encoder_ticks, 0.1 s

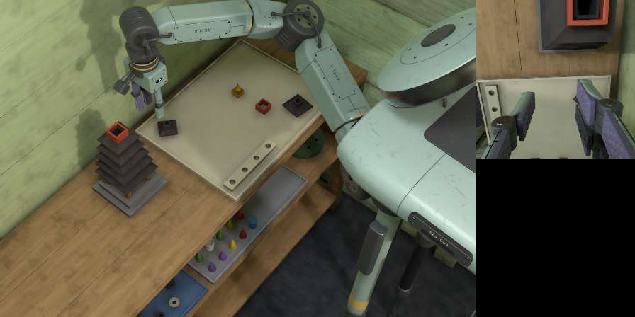R joints 23 112 -79 85 -68 102 -26, 709 215 1019, 0 0 -100, 100 6 0, 40. Torso joints 613. Base. Camera -179 793 2247, 42 -41 -81, -70 -71 -1
2305,3328,1153,3021,1272,3209,1749,40,613,0,0,2048

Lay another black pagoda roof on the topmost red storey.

2405,3300,1177,3118,1269,3200,1758,40,613,0,0,2048
